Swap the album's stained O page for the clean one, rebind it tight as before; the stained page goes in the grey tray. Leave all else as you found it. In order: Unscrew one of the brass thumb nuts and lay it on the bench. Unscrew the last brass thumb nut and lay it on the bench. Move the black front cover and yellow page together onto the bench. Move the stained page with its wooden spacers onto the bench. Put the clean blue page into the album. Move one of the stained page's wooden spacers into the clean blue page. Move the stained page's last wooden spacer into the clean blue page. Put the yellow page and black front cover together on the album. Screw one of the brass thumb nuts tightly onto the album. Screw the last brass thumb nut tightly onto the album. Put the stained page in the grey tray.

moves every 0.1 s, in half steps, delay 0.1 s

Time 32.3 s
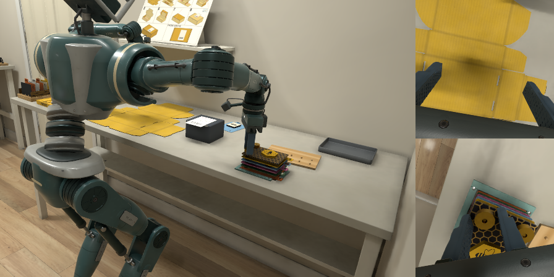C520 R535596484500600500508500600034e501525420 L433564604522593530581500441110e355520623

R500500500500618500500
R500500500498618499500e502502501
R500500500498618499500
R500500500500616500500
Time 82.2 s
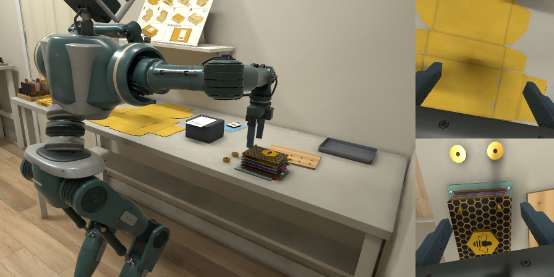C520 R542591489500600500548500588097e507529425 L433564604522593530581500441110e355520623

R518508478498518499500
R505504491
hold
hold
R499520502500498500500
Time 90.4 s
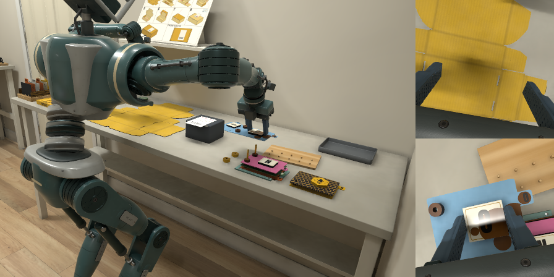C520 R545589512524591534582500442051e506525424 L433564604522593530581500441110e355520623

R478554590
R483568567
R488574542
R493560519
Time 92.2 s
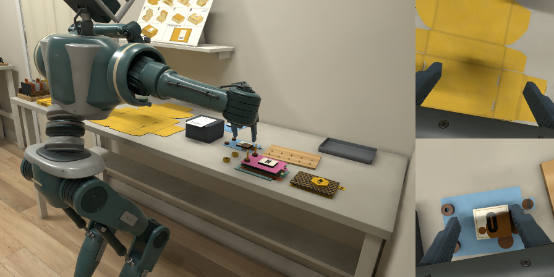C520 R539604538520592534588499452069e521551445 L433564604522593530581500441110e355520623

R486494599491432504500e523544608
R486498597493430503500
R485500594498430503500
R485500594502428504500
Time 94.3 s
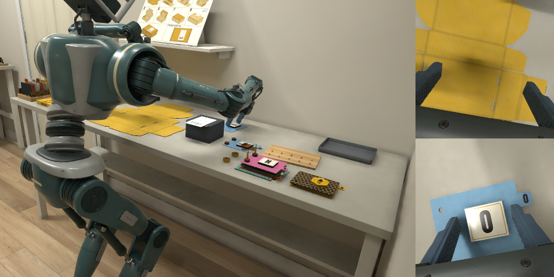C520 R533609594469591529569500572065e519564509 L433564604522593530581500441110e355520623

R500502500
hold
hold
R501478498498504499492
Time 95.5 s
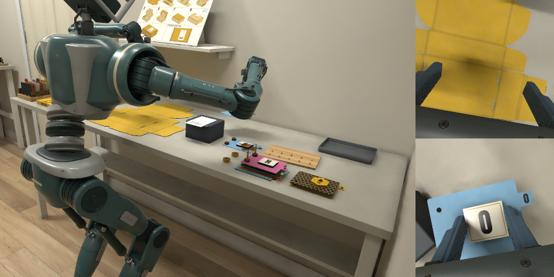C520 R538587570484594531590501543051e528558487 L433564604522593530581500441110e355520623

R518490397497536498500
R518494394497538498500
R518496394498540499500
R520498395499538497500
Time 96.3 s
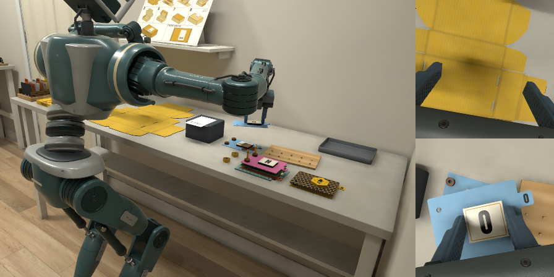C520 R545585524506594534599499486051e519541438 L433564604522593530581500441110e355520623

R521498393504536498500e425424426
R520498395505534499500e423434439
R518502394505532499500e424444452
R517508398505530499500e427458458
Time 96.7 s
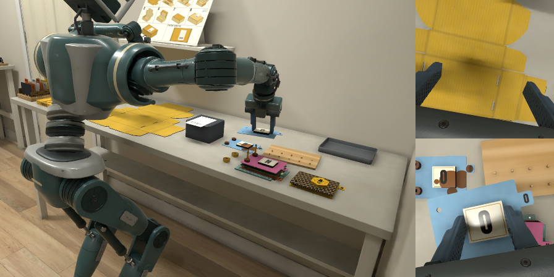C520 R550585500517592534591499459051e502524421 L433564604522593530581500441110e355520623

R515514406505526499500
R512524435504520498500
R506530464503512499500
R502520485500506500500
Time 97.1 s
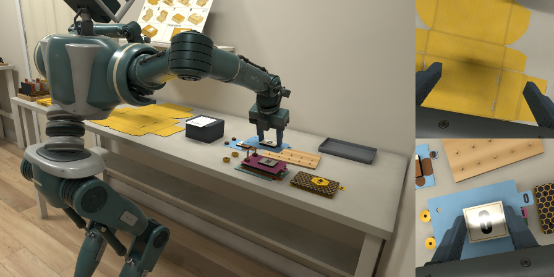C520 R552589483524591535583500444051e489517414 L433564604522593530581500441110e355520623

hold
hold
hold
R501504503
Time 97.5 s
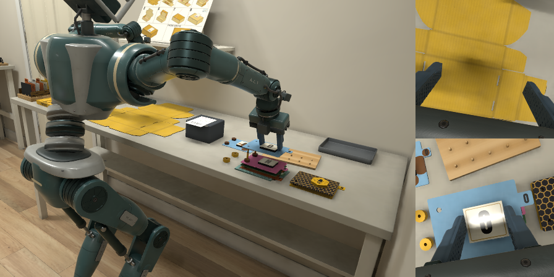C520 R553590482524591534582500442051e489517414 L433564604522593530581500441110e355520623

R502508504501498503500
R502508501
R500508500
R500508500
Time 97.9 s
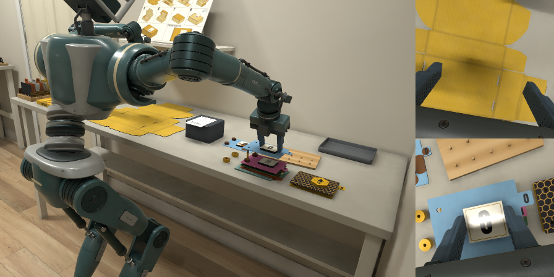C520 R553592482523591535582501443051e490517414 L433564604522593530581500441110e355520623

R500508500
R500508500
R500508500
R500506500
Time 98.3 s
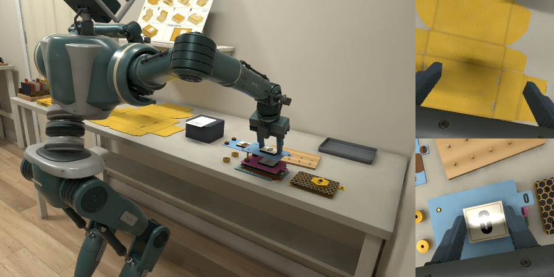C520 R553594482523591535582501443051e490518414 L433564604522593530581500441110e355520623

hold
hold
hold
R500516500
R500530500
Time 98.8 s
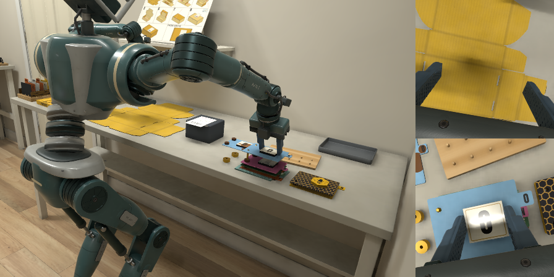C520 R553594482523591535582501443051e490518414 L433564604522593530581500441110e355520623

R500534500
R498528499
R498516499
R500506500501500498515
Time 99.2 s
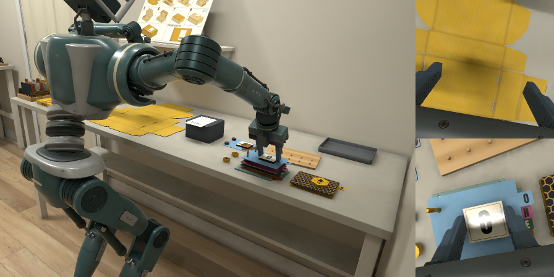C520 R553601482523591535582501443051e493519415 L433564604522593530581500441110e355520623

hold
hold
hold
hold
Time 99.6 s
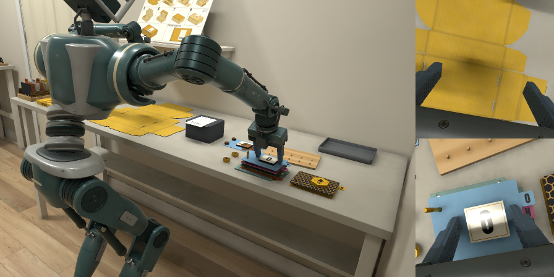C520 R553601482524591535582501443066e493519415 L433564604522593530581500441110e355520623

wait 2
R500480500
R500458500500500500467
R499448502
R499450506497496501500
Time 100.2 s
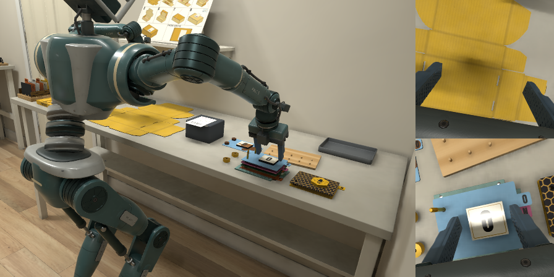C520 R553597482524591535582501443063e491518415 L433564604522593530581500441110e355520623

R485460528490482497500
R472472553484466495500
R459486576478450494500
R452496586475442492500
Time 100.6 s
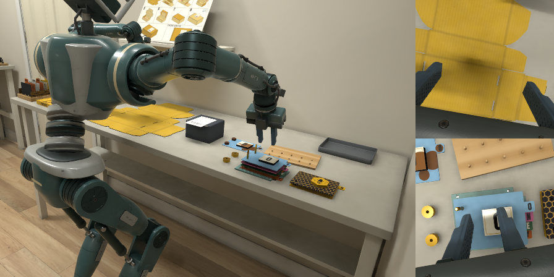C520 R549588488521593532589495455033e492517416 L433564604522593530581500441110e355520623

R451502588475438492500
R452502586475434494500
R452506583476434497500
R453510581477434500500
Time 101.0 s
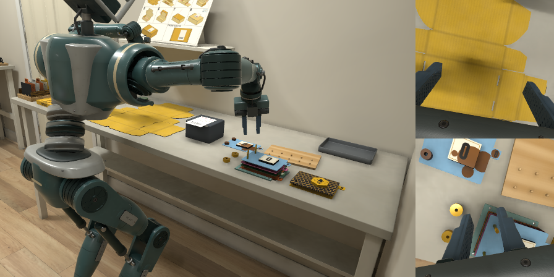C520 R539588507514597521599485503033e508527425 L433564604522593530581500441110e355520623

R452518583478432501500
R453526581480432502500e555598610
R455544578481434505500e539582608
R462558566484440507500
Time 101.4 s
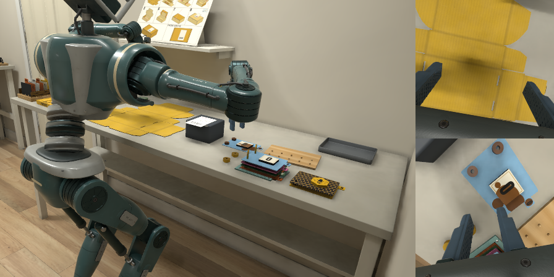C520 R528592525506599509584490554033e523549447 L433564604522593530581500441110e355520623

R473560540490454505500
R484552518493468503500
R494530506496484502500
R499510502499494502500
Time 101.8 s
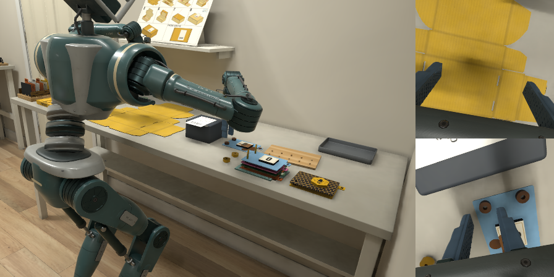C520 R522604535500600500559500580033e525560461 L433564604522593530581500441110e355520623

hold
hold
R501512498
R504524498
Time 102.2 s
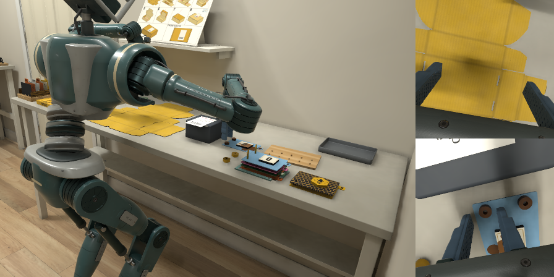C520 R522605535500600500557500582033e525560462 L433564604522593530581500441110e355520623

R503524499
R500518500500500500482
R498512499
R500506500
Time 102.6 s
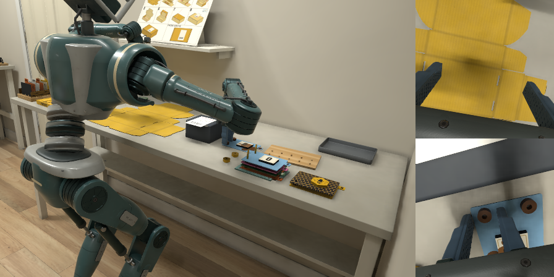C520 R523610535500600500557501582030e525562461 L433564604522593530581500441110e355520623

R500502500
hold
hold
R500502500500500500494
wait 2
R500480500
R501456498
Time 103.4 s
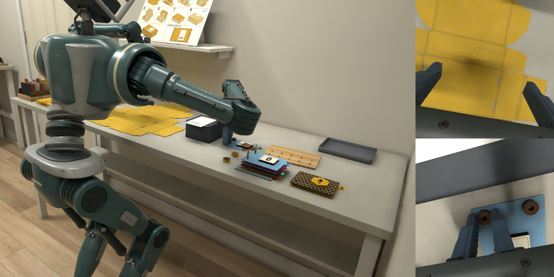C520 R523610535500600500557501582018e525562461 L433564604522593530581500441110e355520623

R505434484
R510422469
R515428444
R518442424
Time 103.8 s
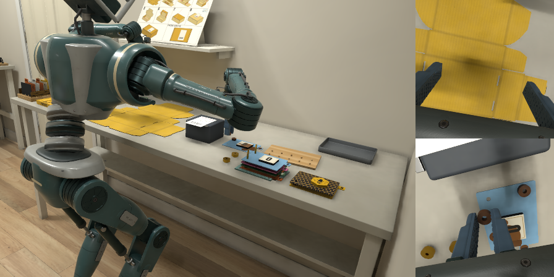C520 R524597531500600500557500582018e525557458 L433564604522593530581500441110e355520623

R521460412
R523472404
R524482402
R523490401
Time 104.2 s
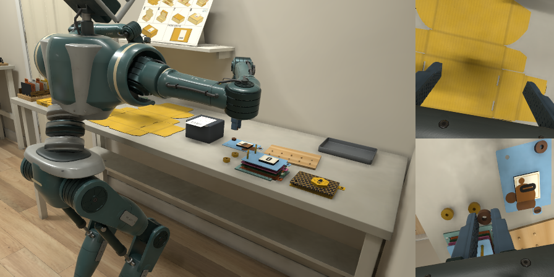C520 R528587513500600500557500582018e519542439 L433564604522593530581500441110e355520623

R524496400500502500500e428418426
R523498404
R520504421
R514508446
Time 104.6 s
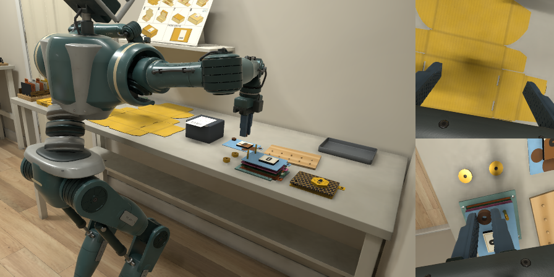C520 R533586491500600500558500582018e504525423 L433564604522593530581500441110e355520623

R508506472
hold
hold
hold
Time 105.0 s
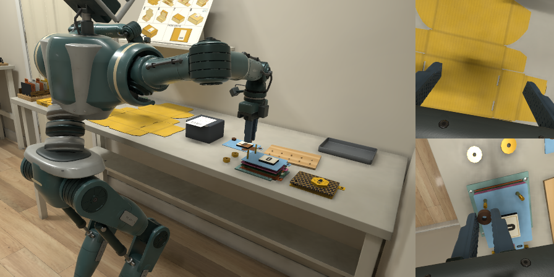C520 R535587484500600500558500582018e499520419 L433564604522593530581500441110e355520623

R500518500
R502534501
R502534501
R500526500
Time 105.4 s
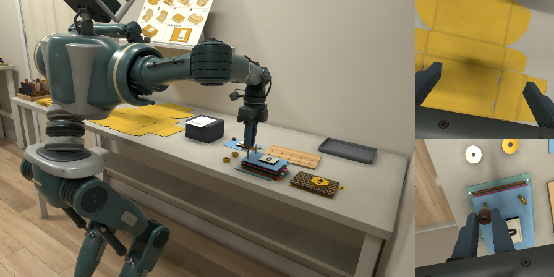C520 R535592484499600500558501582018e500521420 L433564604522593530581500441110e355520623

R498526499
R500532500
R500536500
R500532500
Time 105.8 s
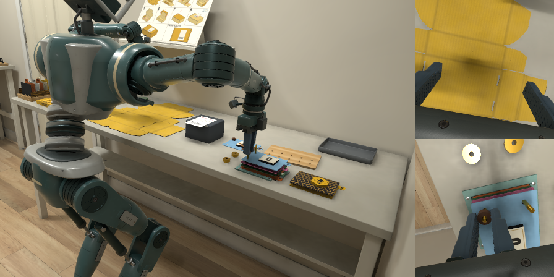C520 R535598484500600500558500582018e501522421 L433564604522593530581500441110e355520623

R500520500
R500508500500500500513
hold
R500500500
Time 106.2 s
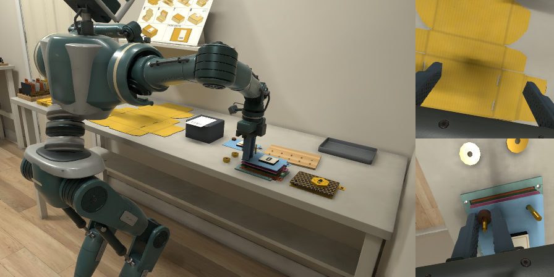C520 R535602484500600500558500582023e502522422 L433564604522593530581500441110e355520623

R500498500
hold
hold
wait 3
R500480500
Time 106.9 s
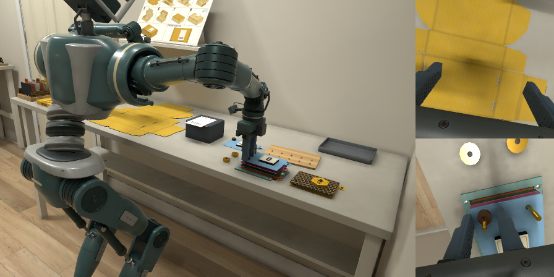C520 R535602484500600500558500582031e502522422 L433564604522593530581500441110e355520623

R500460500500500500503
R499452502
R499452509
R500462535
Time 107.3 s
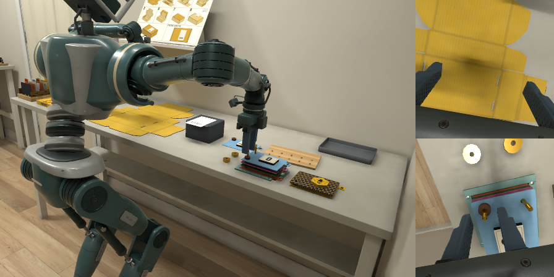C520 R535595484500600500558500582034e501521421 L433564604522593530581500441110e355520623

R497474566
R495486588
R495494597
R493500601
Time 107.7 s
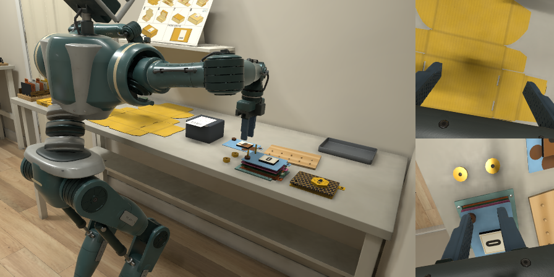C520 R534588497500600500558500582034e509529427 L433564604522593530581500441110e355520623

R491502603
R493504604
R493510604500498500500
R493518601e528552604
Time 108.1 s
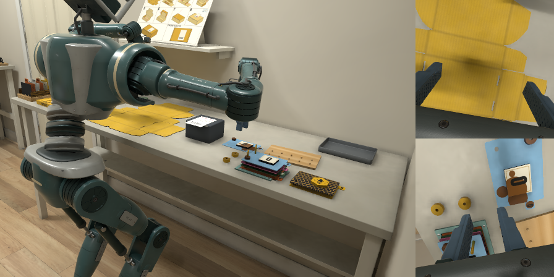C520 R533589519500600500558501581034e523549447 L433564604522593530581500441110e355520623

R493526596
R493542589501500498500
R494556576
R497558547
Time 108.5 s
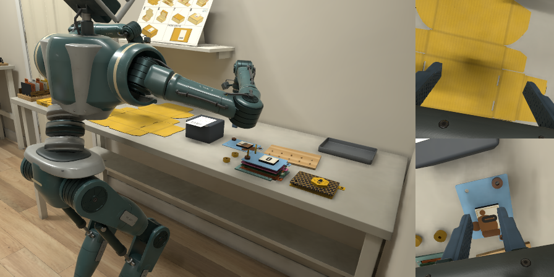C520 R532595540499600499557501582034e527559469 L433564604522593530581500441110e355520623

R498552522
R499532506
R500510500
hold
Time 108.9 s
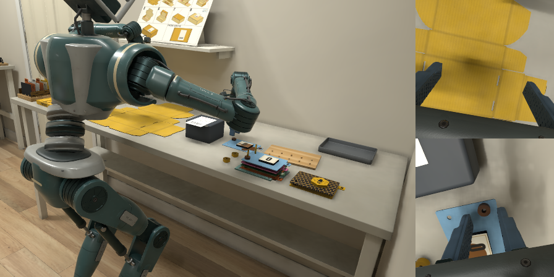C520 R531605547500600500557501582034e526564474 L433564604522593530581500441110e355520623

hold
R498512499
R498524499
R498524499
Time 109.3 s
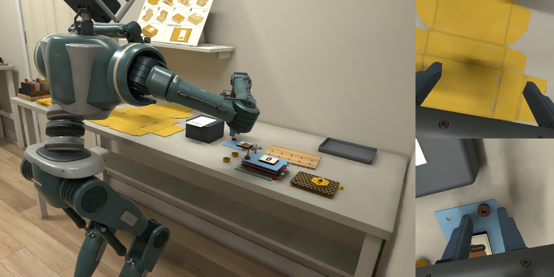C520 R531606547500600500557500582034e526564474 L433564604522593530581500441110e355520623

R498520499500500500480
R500512500
R500506500
hold
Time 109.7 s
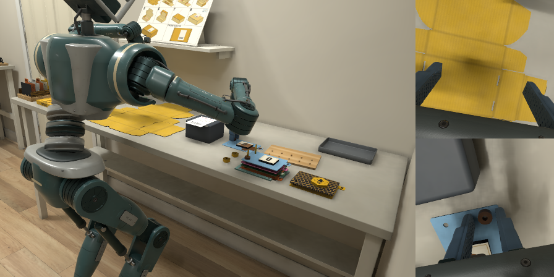C520 R531610547500600500557500582025e525566473 L433564604522593530581500441110e355520623

hold
R500500500
R500500500500500500495
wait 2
R500480500
R501456498
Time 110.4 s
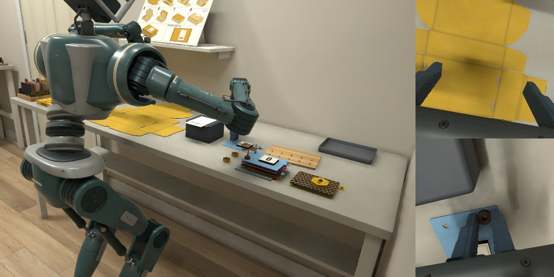C520 R531610547500600500557500582018e525566473 L433564604522593530581500441110e355520623

R505432484
R508422467
R514428446
R518442424
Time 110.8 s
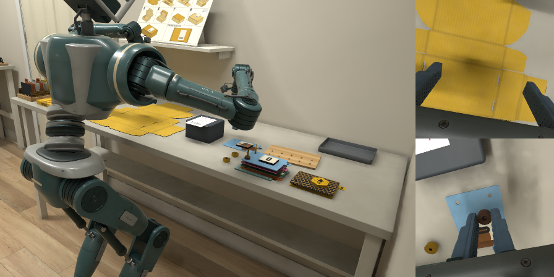C520 R532595542500600500557500582018e527561471 L433564604522593530581500441110e355520623

R522458410
R525472405
R525484401
R526490399
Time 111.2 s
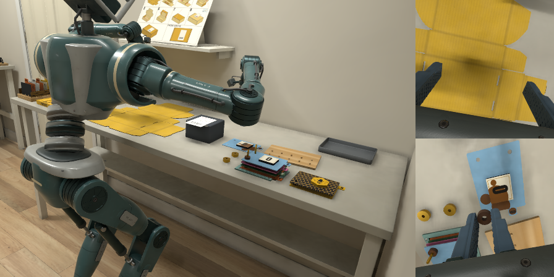C520 R537587522500600500557500582018e525552453 L433564604522593530581500441110e355520623

R524494402
R522500406
R519506423
R514508446
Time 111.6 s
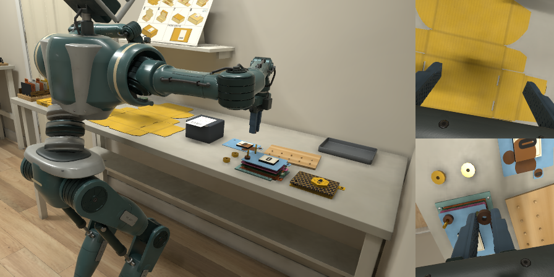C520 R542586501500600500557500582018e515536433 L433564604522593530581500441110e355520623

R508506472
hold
R501500498
hold
R500502500
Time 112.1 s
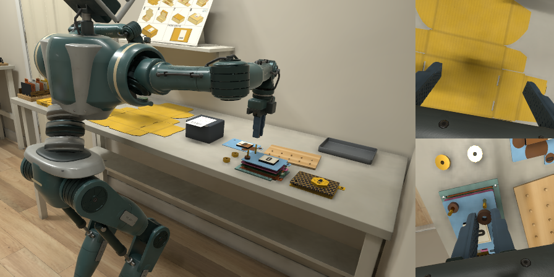C520 R544587495500600500557500582018e511530428 L433564604522593530581500441110e355520623

R500518500
R500534500
R500532500
R500526500
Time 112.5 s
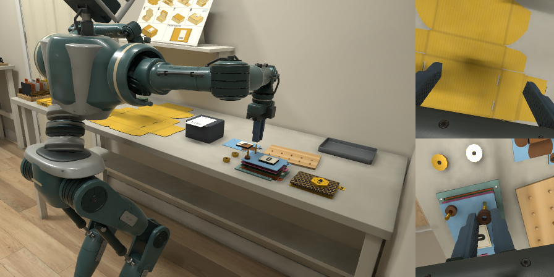C520 R544592495500600500557500582018e511530429 L433564604522593530581500441110e355520623

R500526500
R500534500
R500536500
R500532500
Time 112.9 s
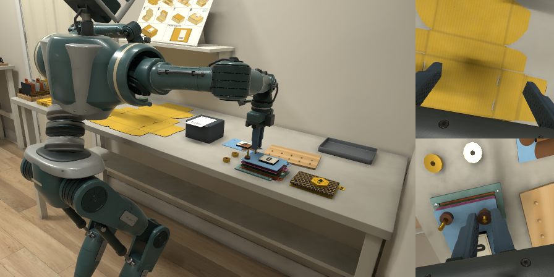C520 R544598495500600500557500582018e512531429 L433564604522593530581500441110e355520623

R500522500
R500508500500500500513
R499500502
hold
